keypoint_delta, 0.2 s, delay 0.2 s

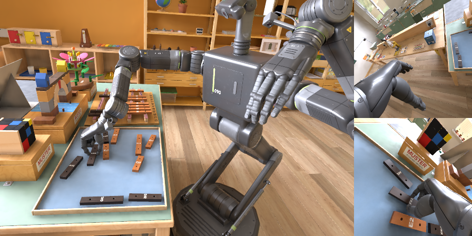R -309 564 783, 1 100 0, -99 1 -12, 11, tips 15 28 125, 15 64 126, 7 44 74, -10 41 66, -21 39 59. L 206 183 450, 0 100 0, 76 0 65, 96, tips 15 12 123, 21 -106 124, 4 -106 125, -13 -107 122, -28 -104 102. Base. Camera 586, 3 44 90, 100 -7 0

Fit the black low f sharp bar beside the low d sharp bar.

R500471504488501497509501500t500508498i501494498m500500495r500500495l500501496 L500500500 B500500500
